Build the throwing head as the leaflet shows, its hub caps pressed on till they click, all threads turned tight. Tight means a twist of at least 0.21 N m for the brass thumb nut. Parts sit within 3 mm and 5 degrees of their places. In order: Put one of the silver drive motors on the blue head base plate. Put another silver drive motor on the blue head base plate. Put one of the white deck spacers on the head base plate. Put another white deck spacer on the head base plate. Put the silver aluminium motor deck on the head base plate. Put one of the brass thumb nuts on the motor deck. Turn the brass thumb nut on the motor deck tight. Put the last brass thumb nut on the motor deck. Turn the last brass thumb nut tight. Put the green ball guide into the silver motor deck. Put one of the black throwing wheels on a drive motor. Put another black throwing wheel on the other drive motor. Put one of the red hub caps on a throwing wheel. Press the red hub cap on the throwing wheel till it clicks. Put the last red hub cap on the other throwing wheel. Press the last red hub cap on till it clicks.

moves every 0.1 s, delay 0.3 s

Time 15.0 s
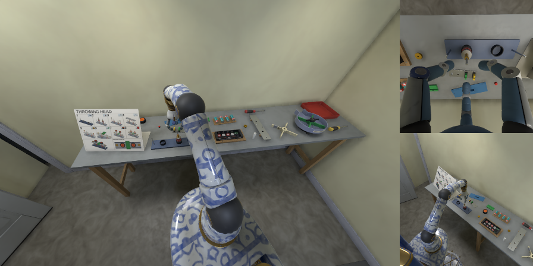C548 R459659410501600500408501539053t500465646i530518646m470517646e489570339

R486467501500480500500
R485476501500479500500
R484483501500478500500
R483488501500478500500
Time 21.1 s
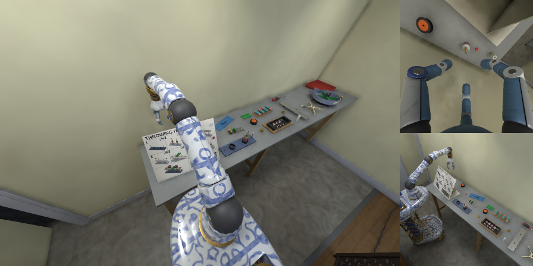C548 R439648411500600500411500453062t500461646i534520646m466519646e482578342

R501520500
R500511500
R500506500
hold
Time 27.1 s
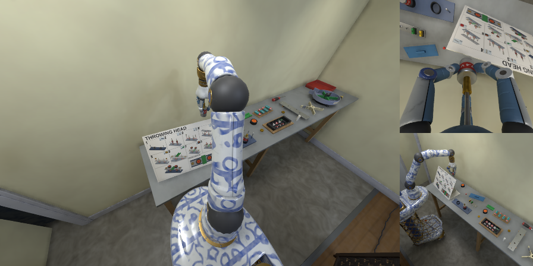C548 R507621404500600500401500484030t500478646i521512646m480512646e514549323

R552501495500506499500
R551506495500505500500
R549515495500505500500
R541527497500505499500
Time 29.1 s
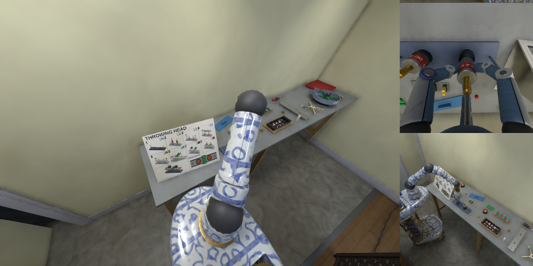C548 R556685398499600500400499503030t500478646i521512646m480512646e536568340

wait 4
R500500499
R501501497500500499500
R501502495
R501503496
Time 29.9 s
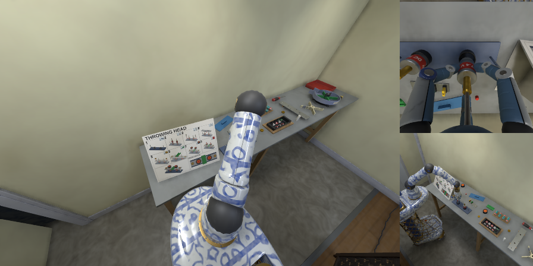C548 R556685398499600500400500503030t500478646i521512646m480512646e537569340

R501504498
R500505500
R499505500
R500504500
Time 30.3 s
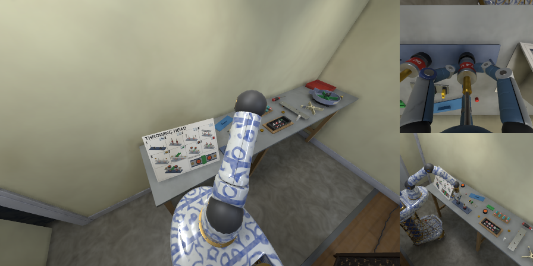C548 R557687397500600500400500503030t500478646i521512646m480512646e537568340

R500504500
R500505500
R500505500
R500505500
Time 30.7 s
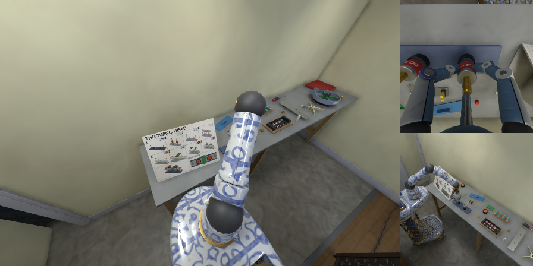C548 R557689396500600500400500503030t500478646i521512646m480512646e537570341

R500505500
hold
hold
hold
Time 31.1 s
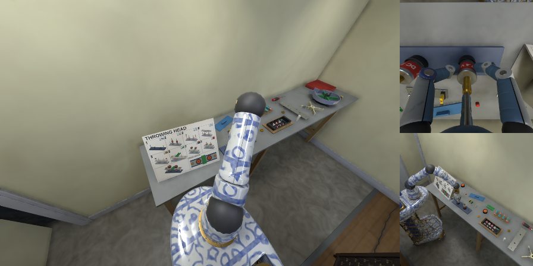C548 R557691396500600500400500503030t500478646i521512646m480512646e537571342

R500501499t500507498i491495497m509495497
Rt500501500i499499500m501500500
Rt500499500i501500500m499500500
R500501500t500499500i501501500m499501500
Rt500498500i502501500m499501500
Rt500497500i502501500m498501500
Rt500494500i504503500m496502500
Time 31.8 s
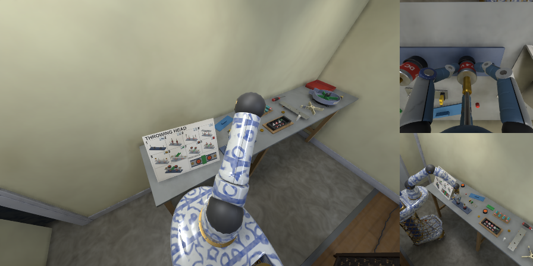C548 R557692396500600500400500503033t500476647i522512646m479512646e537571342

Ri503502500m496502500
hold
Rm498501500
Rt500495500i504502500m495503500
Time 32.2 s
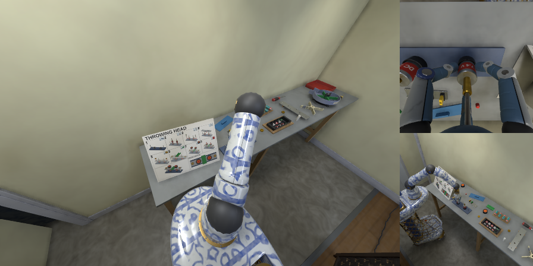C548 R557692396500600500400500503037t500474647i524514646m477513646e537572342

R500498500
R500495500
R500491500
R500483500
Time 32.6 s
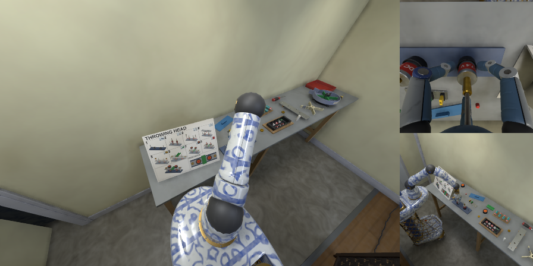C548 R557692396500600500400500503049t500467647i528516646m472516646e537572342

R500471500
R500459500e491480486
R500451499
R499447500
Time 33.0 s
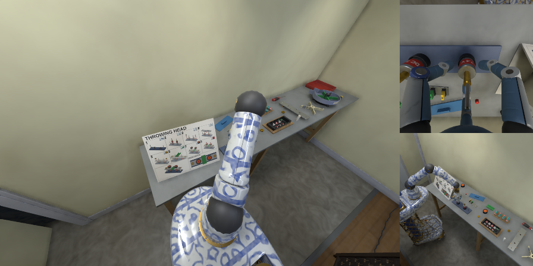C548 R557686396500600500400500503054t500465647i530517646m470518646e537569340

R500446500499500500500
R499445500
R498446500
R492448500499501500500t500505500i496498500m504498500
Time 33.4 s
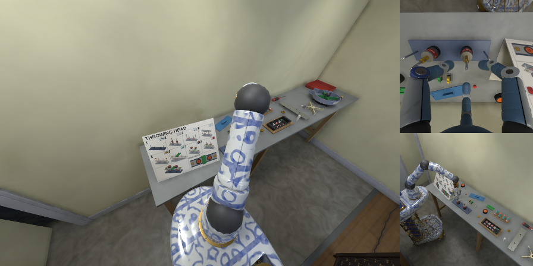C548 R557665397501600500400501503054t500465647i530517646m470518646e533559332

R482451500499503501500
R470459501500504501500t500505500i496498500m504498500
R458471502500505500500
R450483502499507500500t500506498i492496498m508495498
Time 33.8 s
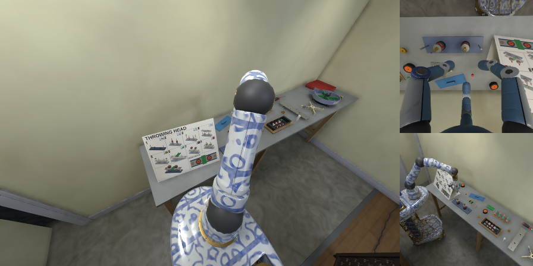C548 R554641397501600500400501505050t500467647i529516646m471517646e530552324

R447492503499508500500t500501500i498499500m501499500
R446498503500507501500i501500501
R446500502500507501500t500498501
R445500502500508500500
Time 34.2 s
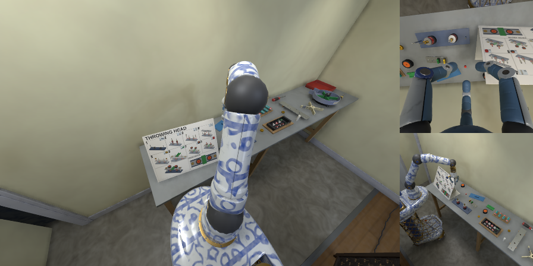C548 R535630398501600500401501514037t500473646i523513646m477514646e523548320

R445500502500508500500t500499500
R446500502500507501500
R447500501500507501500
R446500500500508501500
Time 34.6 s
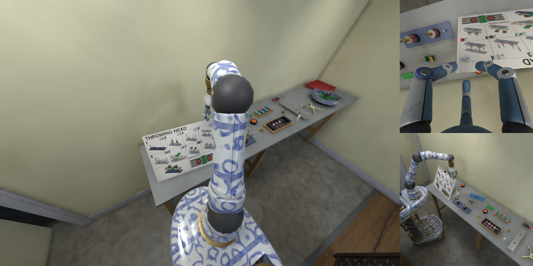C548 R511630399501600500403501526041t500472647i525514647m475514646e514547319

R445500499500508500500
R445500498500507500500
R446500497500507501500
R447500496500508501500
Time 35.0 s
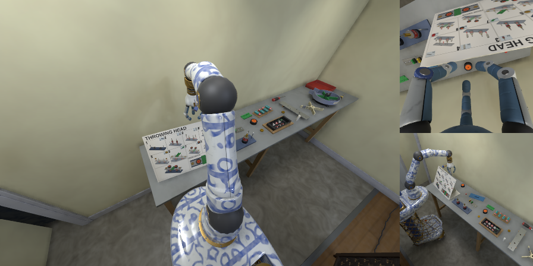C548 R487630400501600500407501537042t500471646i525514647m475514646e506549322

R446500494500508501500
R446500493500507501500
R446500492500507500500
R447500491500508500500
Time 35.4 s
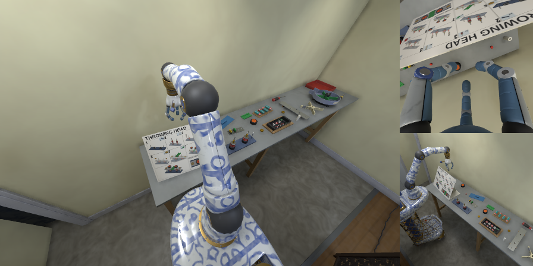C548 R463630398501600500412501548042t500471646i525514647m475514646e496553324

R447501489500508501500
R448505488500507501500
R449512489500507501500
R455523491501506501500
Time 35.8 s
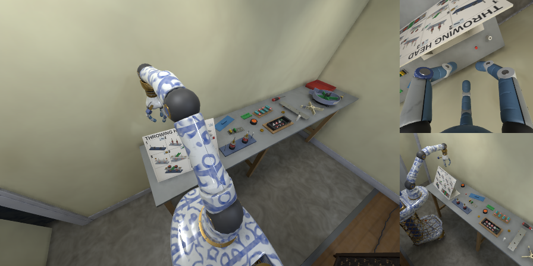C548 R439630395501600499418501558042t500471646i525514647m475514646e485560327

R465536493501505500500
R477545495500503500500
R488551498
R496553499
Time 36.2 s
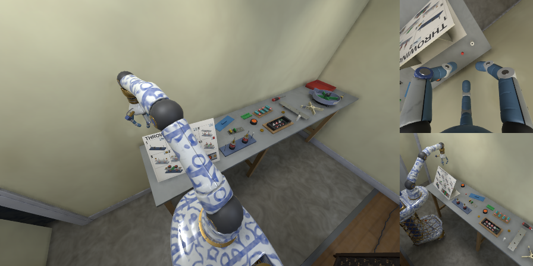C548 R420636391500600500424501565042t500471646i525514647m475514646e472569328

R499554500
R500552500
R500550500500501501500
R500542501
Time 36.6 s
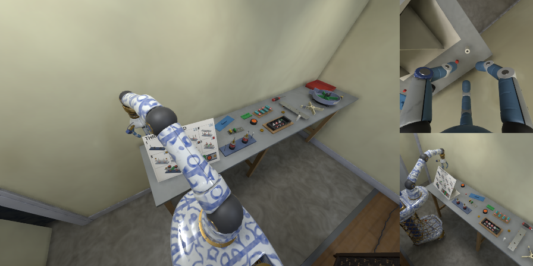C548 R413660389501600499426501567042t500471646i525514647m475514646e466577331

R501531500
R501520500
R500511500
R500505500
